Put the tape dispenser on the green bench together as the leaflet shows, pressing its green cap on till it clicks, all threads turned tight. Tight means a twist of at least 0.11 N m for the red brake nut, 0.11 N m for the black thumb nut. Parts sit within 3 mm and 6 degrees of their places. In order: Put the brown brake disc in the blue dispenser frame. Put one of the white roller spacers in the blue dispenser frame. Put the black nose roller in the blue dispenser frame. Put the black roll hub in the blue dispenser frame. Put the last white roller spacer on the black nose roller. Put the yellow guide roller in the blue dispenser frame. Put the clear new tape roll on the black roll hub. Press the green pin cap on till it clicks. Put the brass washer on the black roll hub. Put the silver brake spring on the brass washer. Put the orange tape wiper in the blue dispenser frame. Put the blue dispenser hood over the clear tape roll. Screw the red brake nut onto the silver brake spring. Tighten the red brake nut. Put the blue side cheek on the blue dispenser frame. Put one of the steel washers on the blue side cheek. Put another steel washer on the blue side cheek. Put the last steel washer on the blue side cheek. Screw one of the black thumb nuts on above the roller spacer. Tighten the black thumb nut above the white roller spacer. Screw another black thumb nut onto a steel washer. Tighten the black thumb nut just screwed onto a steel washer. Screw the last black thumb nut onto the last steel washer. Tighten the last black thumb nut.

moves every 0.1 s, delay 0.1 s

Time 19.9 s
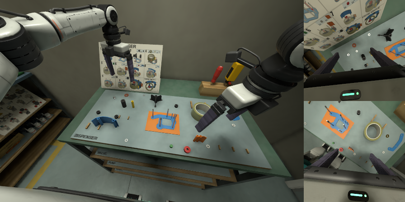C546 R556579295496600508594501533128e624527257 L457579372500600500589500454128e425517305 E508545

R510501485493503497500
R506500491496502498500
R503500496498501499500
hold
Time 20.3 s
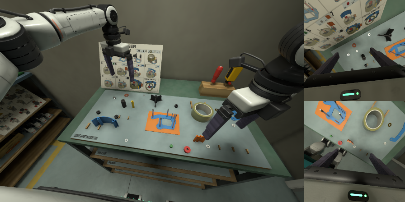C546 R559579291499600500596500529128e625527256 L457579372500600500589500454128e425517305 E508545

hold
hold
R500507500500500499460 L500507499500501501460
R500517500500500499460 L500517499500501501460
R500530500500500500460 L499531500500500500460
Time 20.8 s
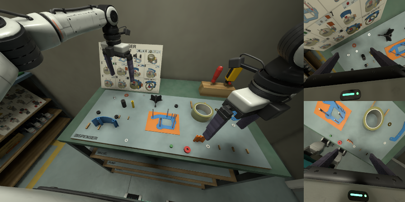C546 R560581291501600500596499529128e625528257 L457581372500600500588500453128e424518305 E508545

R500540500500500500460 L499540501
R499544500500500500460 L500545500500500500460e497517503
R499543500500500500460 L500543500500500500460
R500533500500500500466 L501533500500500500466
